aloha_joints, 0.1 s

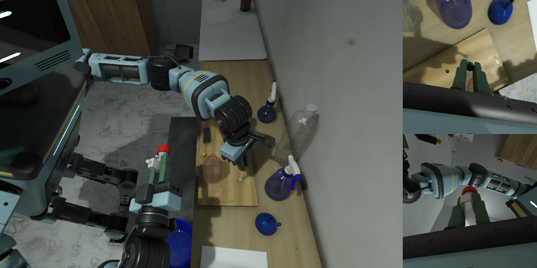R joints 66 41 -23 120 -59 54 104, 445 -86 267, 0 100 1, -87 1 -50, 17. L joints 118 1 -75 55 -107 85 12, 665 -25 133, 22 -16 -96, -64 -77 -2, 13. Torso joints 322. Base. Camera 572 -330 720, -6 58 -81, 100 3 -5
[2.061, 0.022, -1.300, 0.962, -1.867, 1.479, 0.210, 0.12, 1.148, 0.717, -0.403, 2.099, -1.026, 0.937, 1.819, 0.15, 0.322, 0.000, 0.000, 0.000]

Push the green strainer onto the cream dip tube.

[2.052, 0.017, -1.306, 0.948, -1.868, 1.474, 0.203, 0.00, 1.150, 0.715, -0.404, 2.095, -1.026, 0.939, 1.818, 0.00, 0.322, 0.000, 0.000, 0.000]
